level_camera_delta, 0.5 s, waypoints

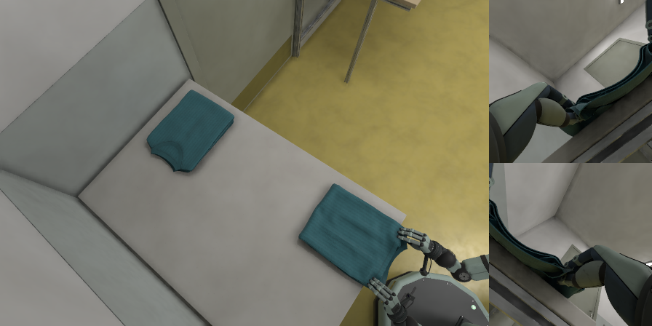R 446 1129 132, -89 12 44, -10 -99 8, 3, tips 13 29 107, 20 45 106, 3 44 107, -11 41 104. L 331 1129 -21, -63 11 76, 10 99 -7, 3, tips 13 -28 106, 16 -44 106, 3 -43 106, -11 -40 103. Base. Camera 1154, -10 93 36, 99 11 0

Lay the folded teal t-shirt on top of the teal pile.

R463380527457500447497t501527490i496487494m501491496r501498499 L465380527457500446497t503475491i501515494m501507496r501502499 B500500500
